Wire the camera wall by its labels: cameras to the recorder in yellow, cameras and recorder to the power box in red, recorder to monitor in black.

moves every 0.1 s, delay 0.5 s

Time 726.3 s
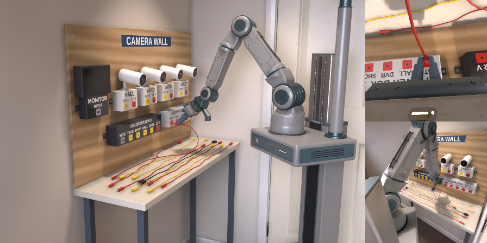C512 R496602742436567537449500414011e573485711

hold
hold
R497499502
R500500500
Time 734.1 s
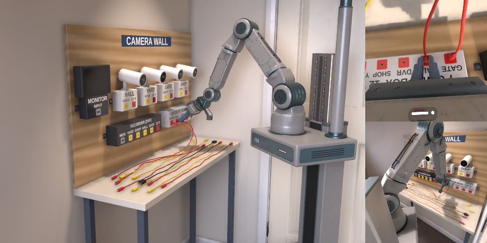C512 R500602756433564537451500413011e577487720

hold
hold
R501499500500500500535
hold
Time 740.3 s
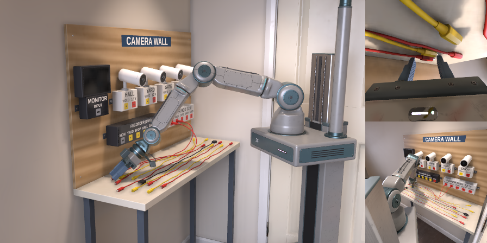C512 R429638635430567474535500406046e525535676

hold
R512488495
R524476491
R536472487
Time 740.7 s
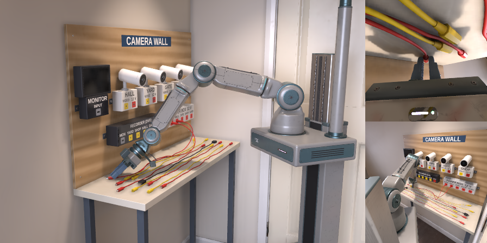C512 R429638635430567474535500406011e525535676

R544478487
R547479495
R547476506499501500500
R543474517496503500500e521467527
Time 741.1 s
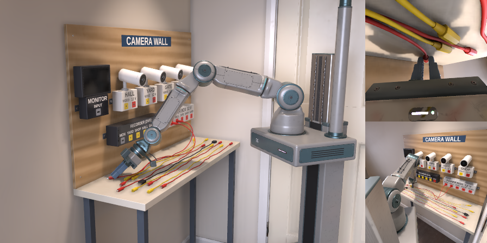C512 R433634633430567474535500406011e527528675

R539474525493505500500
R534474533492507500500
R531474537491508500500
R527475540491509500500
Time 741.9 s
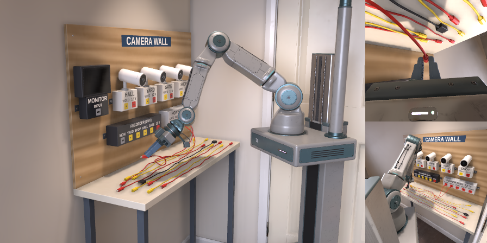C512 R468613642428564474527491404011e545500691

R520477546489510501500
R520477545489510501500
R520477545489510500500
R520477545489510500500
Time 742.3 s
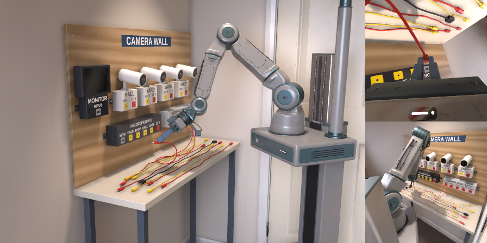C512 R478603660424560476513478403011e559493708

R520477546489510501500e555498529
R521477546489510501500e557502528
R521476547489510501500
R520477546490510501500
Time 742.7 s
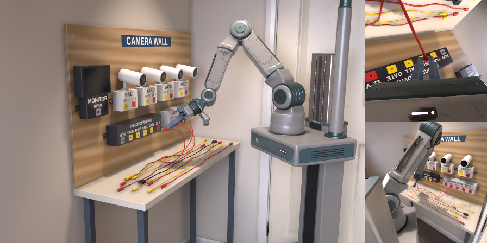C512 R487593680419555478499462407011e579488723

R517478547490509501500
R513479550490509501500
R508481553491509501500
R502485553492508501500
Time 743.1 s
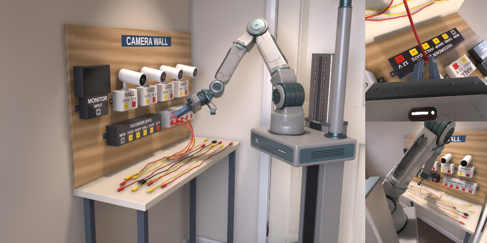C512 R496583699416552482486448416011e603488734

R496488552492508501500
R492491546494506500500
R490494536496504500500
R493497520
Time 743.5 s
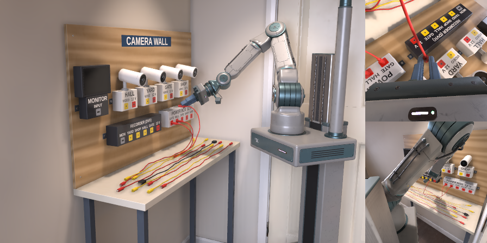C512 R503573720414549487475436428011e625494742

R498499507
hold
hold
hold
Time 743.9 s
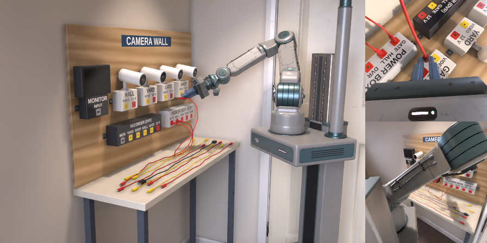C512 R501568741412547490469429437011e632504748

hold
R495500504
R491499507500500501500
R489499507500499501500
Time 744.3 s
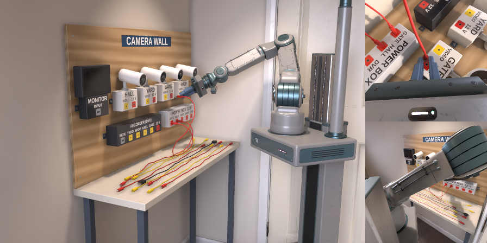C512 R500568744412547491468428438011e632504749

R490499506501499501500
R491500504
R492500504
R492500504
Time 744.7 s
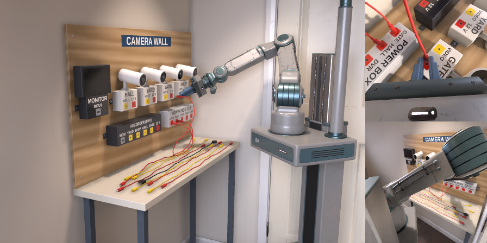C512 R498568746412546491469428438011e630506750

R492500505
R490499506
R488499507
R489499506
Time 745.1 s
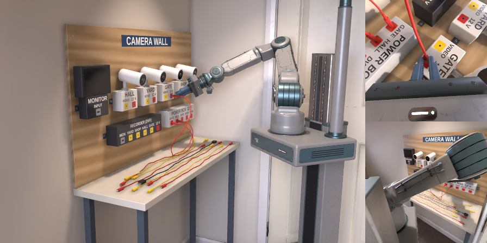C512 R494568748411545490470428437011e627508752

R492499505
hold
hold
R497499502
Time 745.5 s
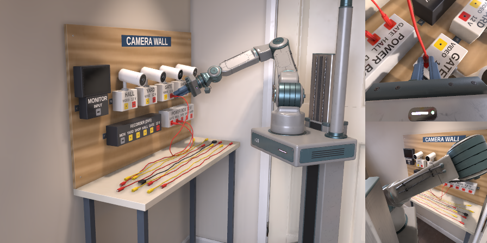C512 R492568749412547489470428437011e625509753

R501500500
R501500499
hold
R501499499
hold
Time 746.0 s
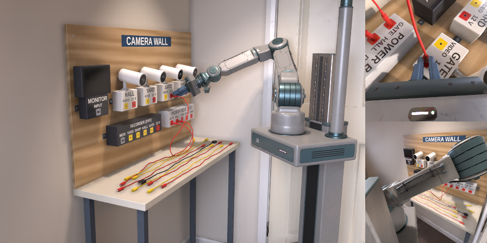C512 R492568749412547489470428437011e625509753

R501499499500500501512
hold
hold
hold
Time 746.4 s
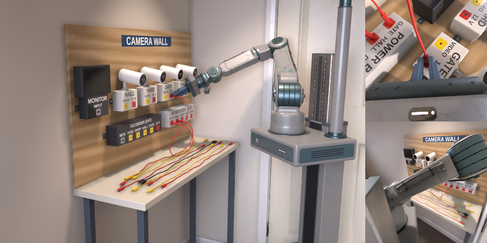C512 R492568749411546491470428437011e625508752

R500501500
hold
hold
hold
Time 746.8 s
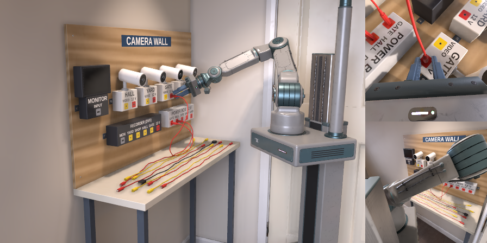C512 R492567749411545491470428437023e626508752

R518496494
R536494486
R543498474
R538505462
R533509455500499500500
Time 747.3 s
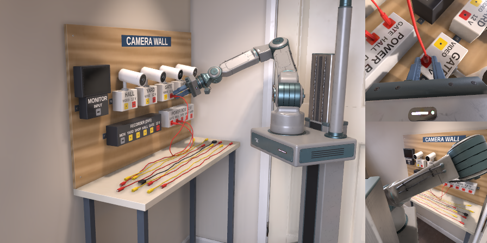C512 R492568749411545491470428437023e626509753

R531510453501497500500
R525511450502492499500
R517511448503486498500
R508510448503483497500
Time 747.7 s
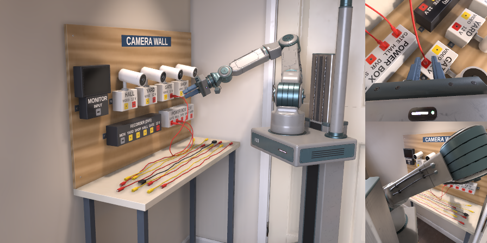C512 R508567739411545491470428437023e639503746

R500510450503481496500
R489510448504482497500
R481509447505484499500
R478509446507486501500
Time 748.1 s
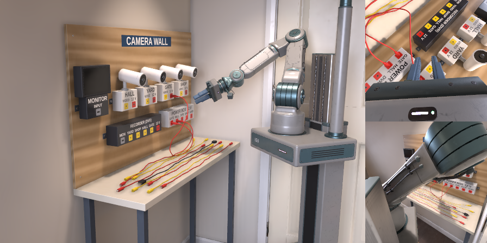C512 R519572717413546483477430432023e643499742

R477508448509487504500
R476508449510489506500
R475508449510491507500
R476508448511492508500
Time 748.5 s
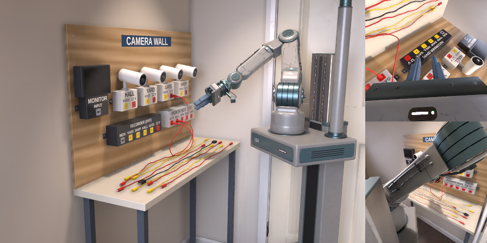C512 R516576695422551464493435424023e629498744

R476508448511492508500
R476508448510490506500
R477508448510488504500
R477508448510487503500
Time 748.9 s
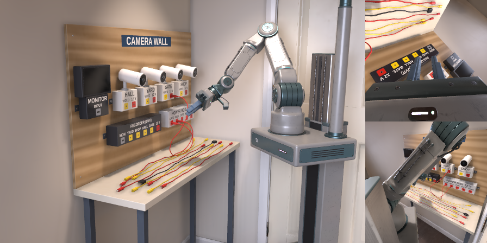C512 R505580672424551458511447416023e600489734

R478509447510486503500
R476512448509485502500
R474514452509485502500
R469521461509486502500
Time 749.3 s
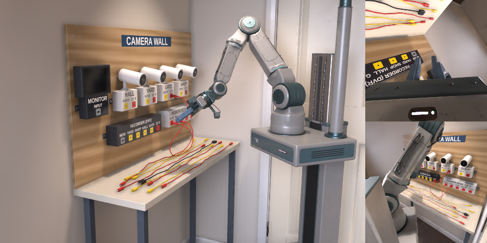C512 R494583650426550455528462412023e576486716

R464528473509486502500
R461534490509487502500
R461537505509487502500
R463539514508488501500
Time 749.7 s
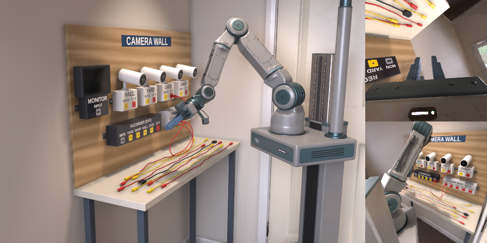C512 R484588628435554447548476416023e559490703

R464540518508488501500
R465541519508489502500
R469542518507490502500
R477540513505493501500
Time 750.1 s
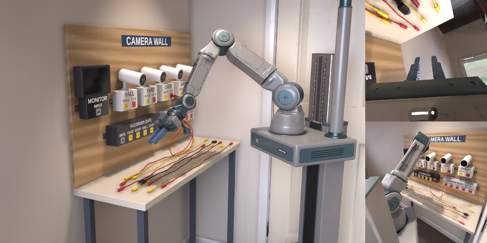C512 R467602622444560442565489425023e544507702

R485536509503496501500
R493521503
R498507501
hold
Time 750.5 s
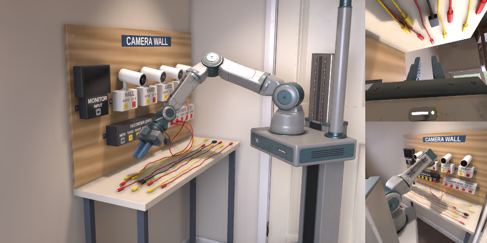C512 R453620630453566441577498437023e535533712

hold
hold
hold
R491505498500498500500
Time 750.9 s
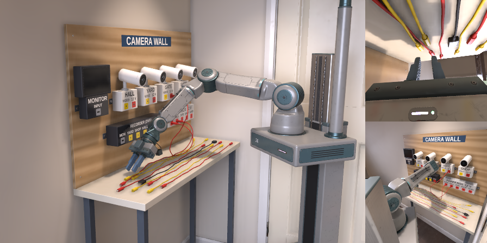C512 R449630632455567441580500440023e533545713

R482511497500497500500
R485517499
R494516499500499500500
R499510499
R500504500
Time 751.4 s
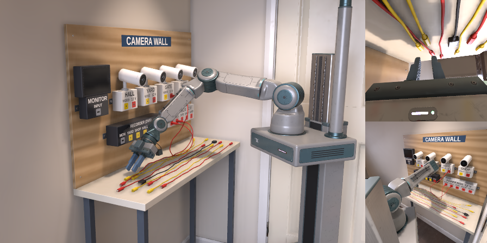C512 R448630632455567441580500440023e533547713

R502500502
R503499504
R502499504
R502500503
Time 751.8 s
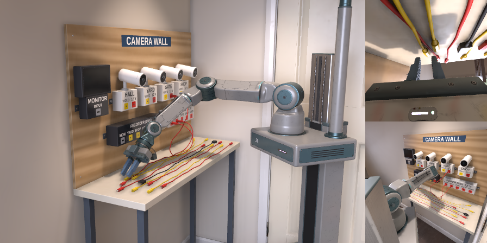C512 R443636631457567439582500442023e531557712

R499500503
R496500504500500500493
R494500503
R495500502
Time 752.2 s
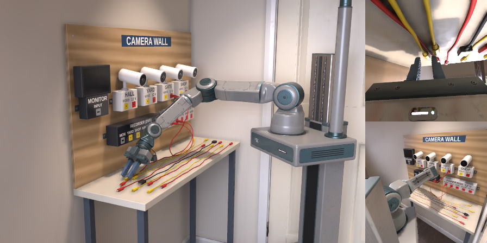C512 R444636632457567439581500442023e532556713

R497502501
R499504501
hold
R500501500
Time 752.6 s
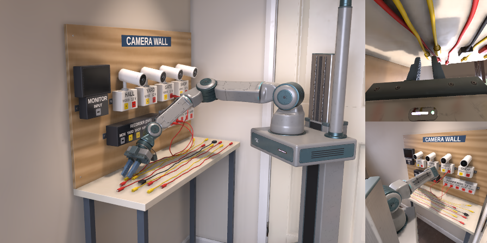C512 R443637634457567439581500442016e532558713

R500500500500500500484
hold
hold
hold
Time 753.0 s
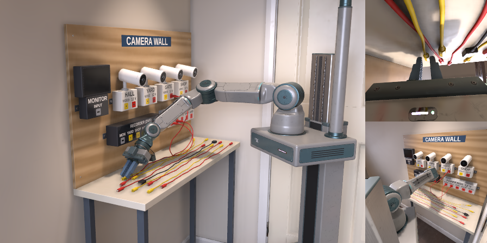C512 R442638634457567439582500442016e532559713

hold
hold
R511485496500502500500
R522472492500504500500
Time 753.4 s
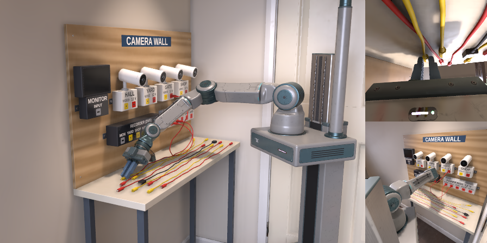C512 R442638634457567439582500442011e532559713

R531469494500510500500
R534474499500516499500
R532476509500519499500
R527478517500520500500
R523481523501520500500
R521483525501520500500
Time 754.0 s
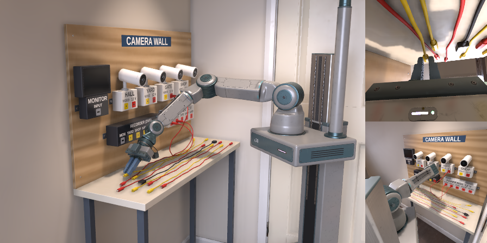C512 R448630632454567442579500438011e533540711

R519484526500520500500
R518486528500520500500
R517488529501519499500
R516490530501519499500e515481485
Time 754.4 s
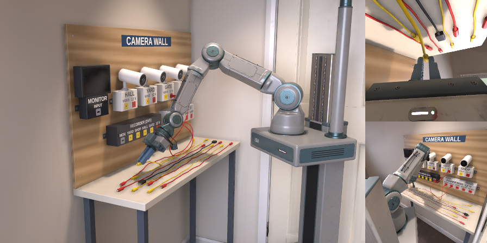C512 R461620637439566456558499419011e539508692

R515491531500520500500
R514492533500520500500
R513492534501519500500
R512491535501519500500
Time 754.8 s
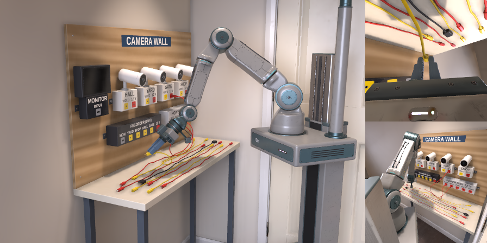C512 R470613648429566476532500405011e547495681

R509491537500520500500
R507492540500520499500
R504492543500520499500
R501492545500519500500
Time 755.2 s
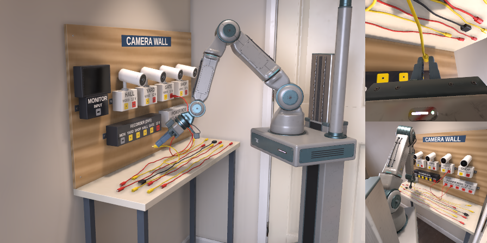C512 R476609662425567497503500400011e553489677

R497493542501515500500
R495495536501511500500
R496497521500506500500
R498499508
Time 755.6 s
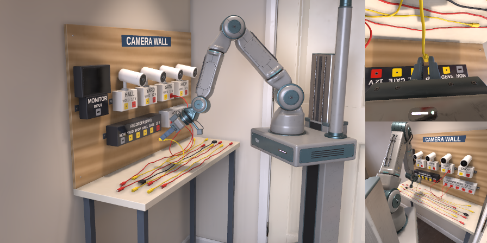C512 R480605679428567519474500403011e557485674

hold
R500500499
hold
hold
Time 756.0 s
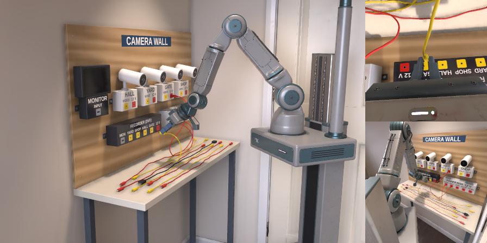C512 R478603695434567533455500411011e557485674

hold
hold
hold
R499499500
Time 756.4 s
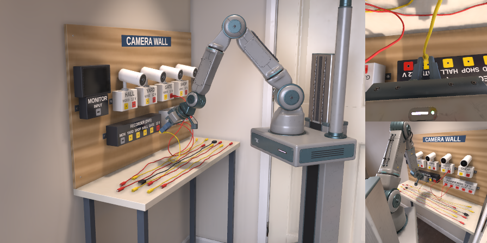C512 R478603696434567534454500411011e557485674

R493498503
R487496506501500501500
R486497506
R488499505501501501500
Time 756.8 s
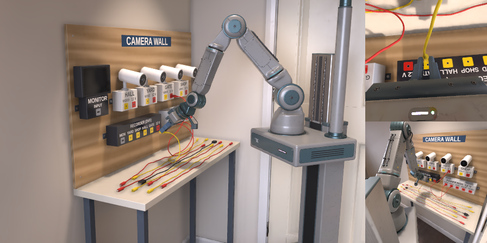C512 R478603696434567534455500411011e557485674

R491500505
R492500505
R493500505
R492500504
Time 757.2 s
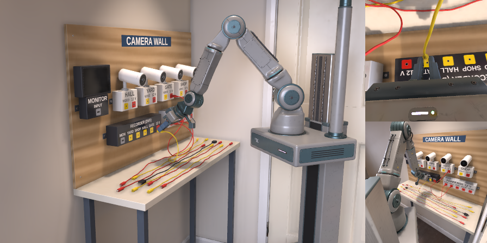C512 R474602698433566534455500411011e556486674

R490499505
R488499506
R489499506
Re497503508
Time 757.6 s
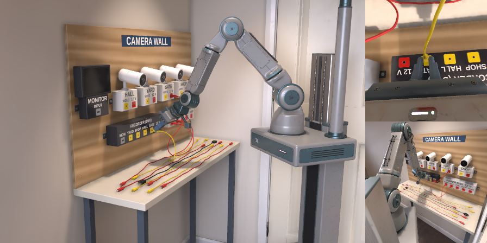C512 R470602699433566535454500411011e554488674

R493499504
hold
R494499504
R497499502
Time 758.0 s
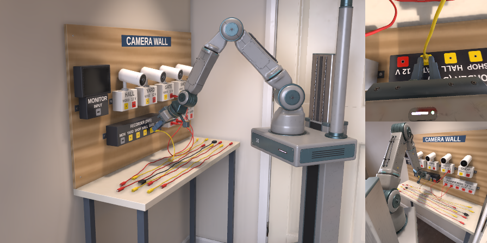C512 R468602700434567534454500411011e553488674

R501499500
R502499498
hold
hold
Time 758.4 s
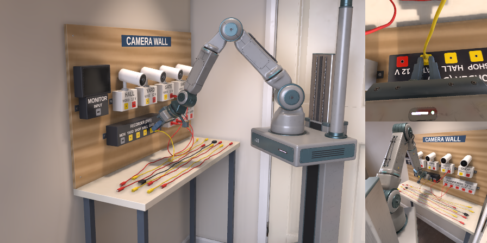C512 R468602700434567534454500411011e553488676

R502499499500500500512
hold
hold
R500500500
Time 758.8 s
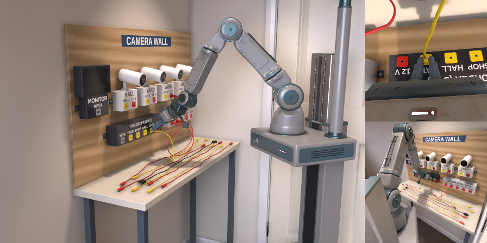C512 R468602700433566535454500411011e553488676

hold
hold
hold
R515495490
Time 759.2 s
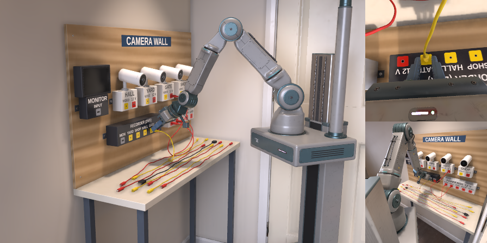C512 R469601700433566535454500411023e554488676

R529490479500499500500
R528490465499492498500
R518497457498486495500
R509503455498483493500
R503505455498482493500
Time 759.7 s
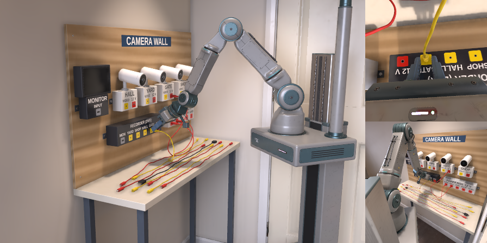C512 R471601699433566535454500411023e555487675

R498507458498482493500
R495509461499482494500
R492511462499481494500
R490511463499481495500
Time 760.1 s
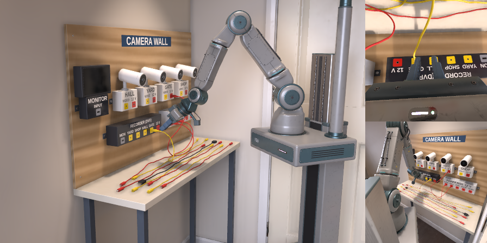C512 R480599682432570522470501405023e562481672

R489512466500481496500
R488512467500481497500
R487512467500481498500
R487511467500481499500
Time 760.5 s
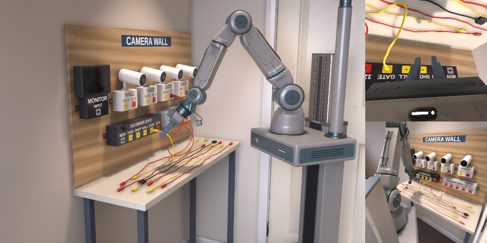C512 R478603664436577503497501400023e560482671

R487512467499481500500
R487512467499481501500
R486513468498481503500
R486513468498481503500
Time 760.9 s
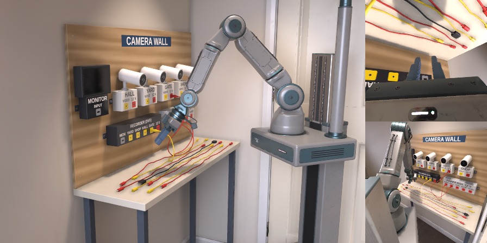C512 R473608650441580486525501403023e553488675

R485515469497481503500
R484516469496481504500
R482518471496482504500
R480519472495482504500
